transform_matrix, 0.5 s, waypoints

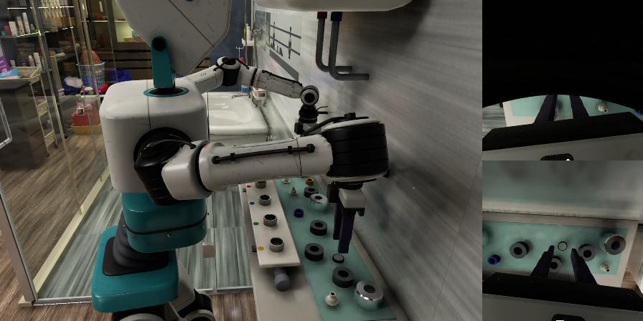R 460 -161 59, 0 0 -100, -27 -96 0, 43. L 567 304 59, 0 0 -100, -1 -100 0, 29. Base. Camera 40 -802 614, 22 88 -41, 97 -25 -1
right matrix: 0.964 -0.267 0.000 0.460 -0.267 -0.964 0.002 -0.161 0.000 -0.001 -1.000 0.059; gripper: 0.043
left matrix: 1.000 -0.008 -0.003 0.567 -0.008 -1.000 -0.001 0.304 -0.003 0.001 -1.000 0.059; gripper: 0.029
base: 0.000 0.000 0.000

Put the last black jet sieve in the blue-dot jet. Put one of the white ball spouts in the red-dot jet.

right matrix: 0.964 -0.267 0.001 0.459 -0.267 -0.964 0.002 -0.160 0.000 -0.002 -1.000 0.033
left matrix: 1.000 -0.008 0.001 0.567 -0.008 -1.000 0.001 0.304 0.001 -0.001 -1.000 0.056
